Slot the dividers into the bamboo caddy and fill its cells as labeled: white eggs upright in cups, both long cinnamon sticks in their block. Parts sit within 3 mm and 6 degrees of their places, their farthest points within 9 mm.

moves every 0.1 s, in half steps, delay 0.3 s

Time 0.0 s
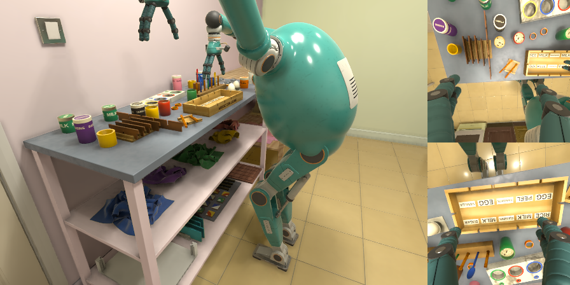C524 R502544550501600500443500418126t500425646i512574647m488574647e535497615 L455500476500600500557500582126t500575645i512426647m488426647e506463426

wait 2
L498500498500496500500
L497502494502490500500
L495504489502486500500e499508490
L496506487504480501500e498512488
L492506485504474499500e498514486
L490508481504468499500e498516484
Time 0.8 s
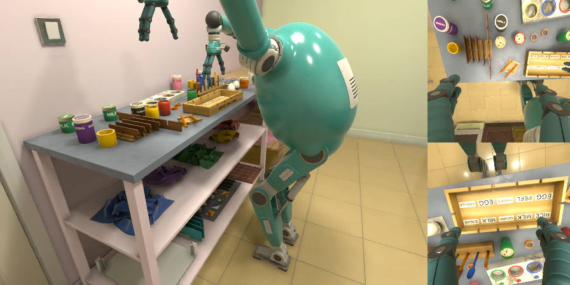C524 R502544550501600500443500418126t500425646i512574647m488574647e535497615 L455500476500600500554500584126t500575645i512426647m488426647e506463425

L489510478506462499500e498520482
L489514478506458497500e497522479
L487518478507454495500e495524479
L487520478507450495500e495526479
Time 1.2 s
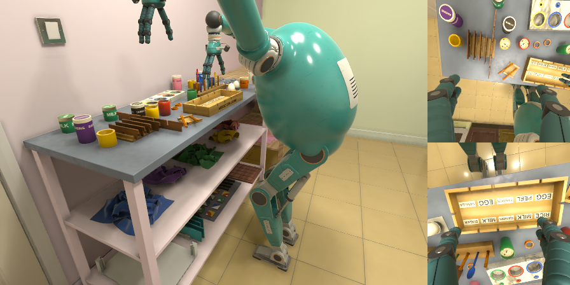C524 R501544550501600500443500418126t500425646i512574647m488574647e535497615 L453501472500600503537497593126t500575645i512426647m488426647e506466422

L486524480507446493500e490532481
L484526482505444493500e488532482
L484530486505444491500e484532484
L483532492506442489500e482534486
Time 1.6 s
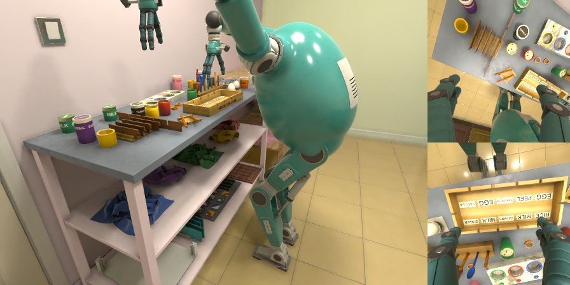C524 R502544550501600500443500418126t500425646i512574647m488574647e535497615 L451504468501600509507491599126t500575645i512426647m488426647e505471417

L482534496504440486500e479534489
L484534500502438486500e477534493
L483532506502438486500e476532497
L484534512500438484500e472532500
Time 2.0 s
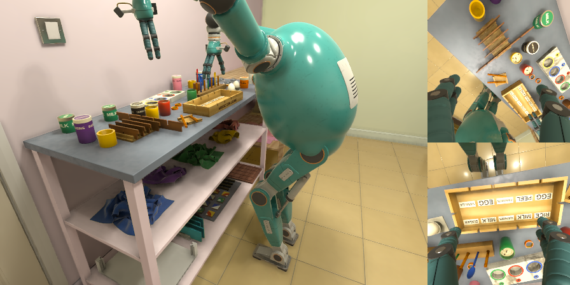C524 R502544550501600500443500418126t500425646i512574647m488574647e535497615 L447511464503599515459487590126t500575645i512426647m488426647e502479414

L484534516498440484500e469528504
L483530520496442485500e471522508
L485528524494440485500e470520512
L486524526492442487500e470518514
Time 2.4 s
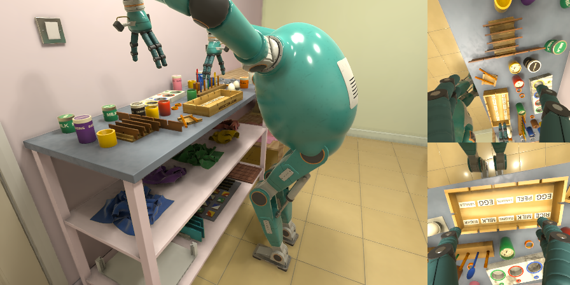C524 R502544550501600500443500418126t500425646i512574647m488574647e535497615 L443519465506598519421493561126t500575645i512426647m488426647e496486413

L488520529491444489500e470512516
L488518529489446489500e474508517
L488514529489446491500e475504519
L490510529489448494500
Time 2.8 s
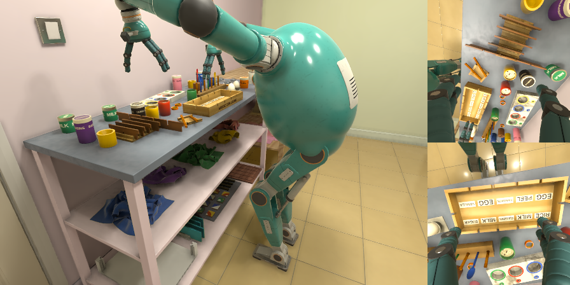C524 R502544550501600500443500418126t500425646i512574647m488574647e535497615 L440525470509598519404504526126t500575645i512426647m488426647e490491415

L490506527488450496500
L493504523488452498500
L493502521488456498500e485492520
L491498521490458501500e489484521
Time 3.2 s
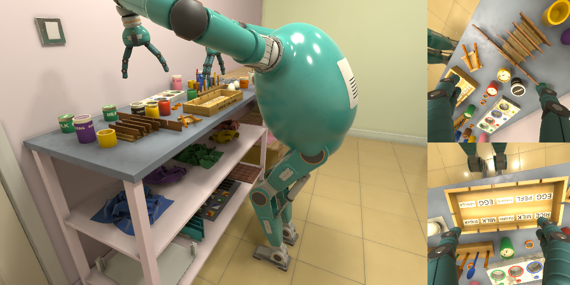C524 R501544550501600500443500418126t500425646i512574647m488574647e535497615 L437528477509599514403512480126t500575645i512426647m488426647e484492420

L491494519490460503500e490484519
L494496515490462503500e492488517
L494494511492466503500e494488513
L495494509493472505500e497488510
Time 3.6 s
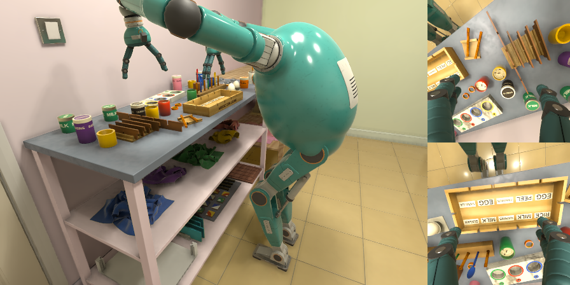C524 R501544550501600500443500418126t500425646i512574647m488574647e536497615 L436529481507599508415510448126t500575645i512426647m488426647e480490424

L495494507495476505500
L497496506496480503500
L498496504496484501500
L498496504498488502500
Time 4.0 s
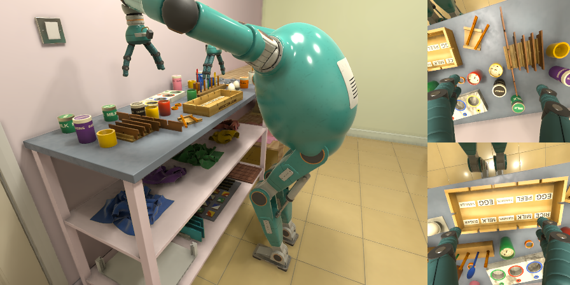C524 R501544550501600500443500418126t500425646i512574647m488574647e535497615 L434528484503600503432504427126t500575645i512426647m488426647e478487427

hold
hold
L500500500500500500500
B493497507
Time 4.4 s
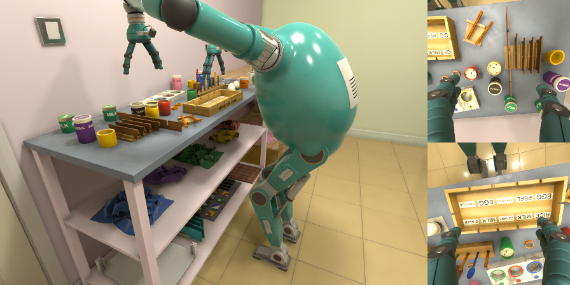C524 R501544550501600500443500418126t500425646i512574647m488574647e535497615 L433527485500600500442500419126t500575645i512426647m488426647e478486428

B481490520
B470484532
B466482536
B471485530
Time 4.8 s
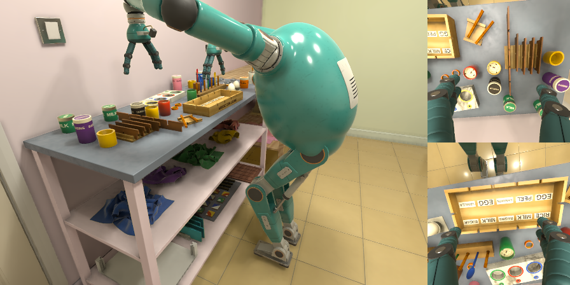C524 R502544549501600500443501418126t500425646i512574647m488574647e536497615 L434527484500600500443500418126t500575645i512426647m488426647e479486427

B484491516
hold
hold
hold
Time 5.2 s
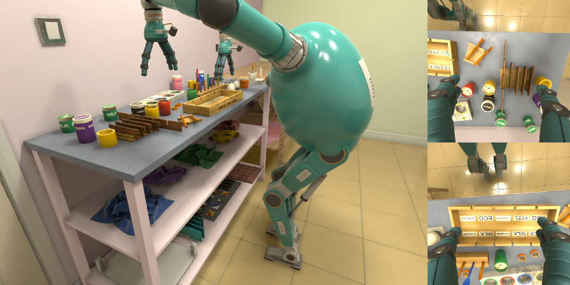C524 R515543539500600500452500412126t500425646i512574647m488574647e541497608 L454526468500600500451500413126t500575645i512426647m488426647e503486416

hold
hold
hold
hold
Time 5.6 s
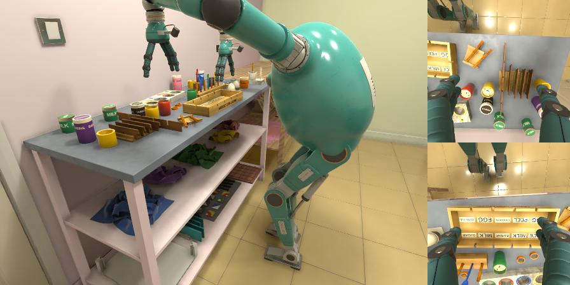C524 R515544539501600500452501412126t500425646i512574647m488574647e541497608 L454527467500600500452500413126t500575645i512426647m488426647e505486416

R500480500
R500458500
R500434500
R500422500e517434490 Le500500500
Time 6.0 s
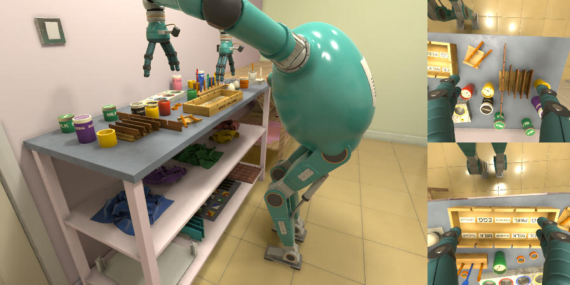C524 R515544539501600500452500412126t500425646i512574647m488574647e541497608 L454527467500600500452500413126t500575645i512426647m488426647e505486416

R500432500e519434490
R500452500
R500478500
hold
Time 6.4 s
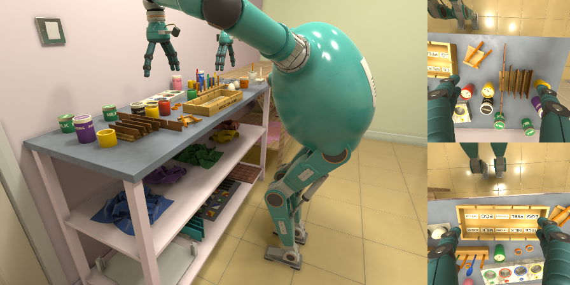C524 R515531539501600500452500412126t500425646i512574647m488574647e543488606 L454527467500600500452500413126t500575645i512426647m488426647e505486416

hold
R500500500
hold
R498500500
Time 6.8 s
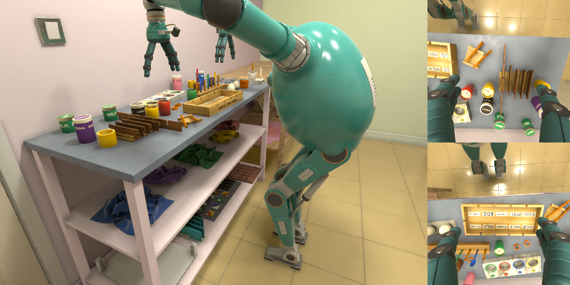C524 R515524539501600500452501412126t500425646i512574647m488574647e545483605 L454527467500600500452500413126t500575645i512426647m488426647e505486416

R494500499498502504500
R490500499495504505500
R486500498495504507500e505496507
R480502495494504511500e507492507
R475500493492506515500e509494511
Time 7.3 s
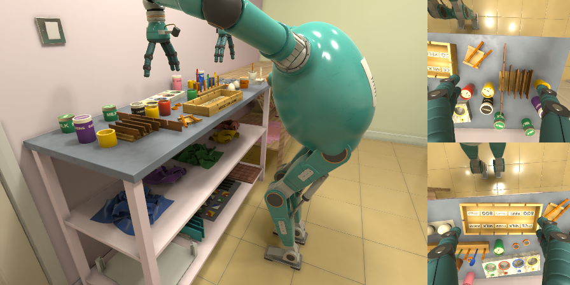C524 R514524538499600499451499413126t500425646i512574647m488574647e545483605 L454527467500600500452500413126t500575645i512426647m488426647e505486416

R469498494488508517500e510496515
R464496495485508520500e514494520
R458494495485508524500e514494520
R454488494485508526500e514492518
